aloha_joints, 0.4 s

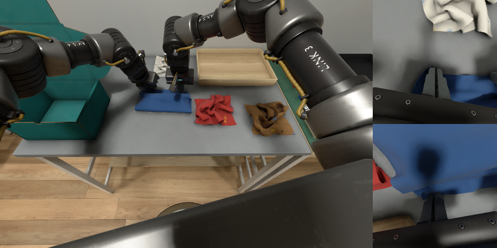R joints 105 4 -128 75 -57 9 0, 651 -125 16, 23 -7 -97, 29 96 0, 3. L joints 96 2 -116 64 -47 1 -52, 701 4 17, 39 -23 -89, -50 -86 0, 3. Torso joints 628. Base. Head -14 55. Camera 119 -17 513, 56 -14 -82, -24 -97 0
[1.680, 0.027, -2.022, 1.125, -0.819, 0.011, -0.913, 0.02, 1.830, 0.074, -2.239, 1.312, -0.995, 0.165, -0.008, 0.02, 0.628, 0.000, 0.000, 0.000, -0.243, 0.961]

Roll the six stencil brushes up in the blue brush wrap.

[1.729, 0.016, -2.022, 1.183, -0.881, -0.023, -0.788, 0.04, 1.868, 0.136, -2.198, 1.422, -0.983, 0.109, 0.048, 0.03, 0.630, 0.000, 0.000, 0.000, -0.243, 0.961]
